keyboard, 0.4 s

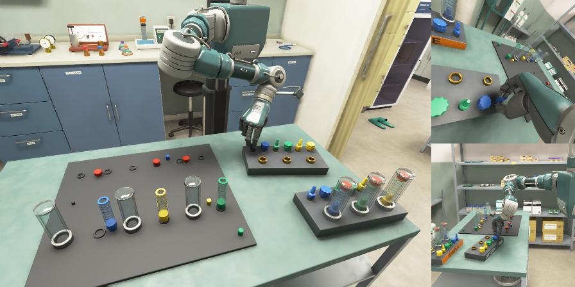R 149 431 644, -3 100 -3, -50 -4 -87, 16, tips 15 32 124, 24 63 126, 6 62 125, -10 40 65, -21 39 59. Base. Camera 501, 2 57 82, 100 -4 0

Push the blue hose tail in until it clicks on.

> f3 x16 thumb 0 7 -2 index 0 -4 -1 middle 0 -4 -1 little 0 0 -1
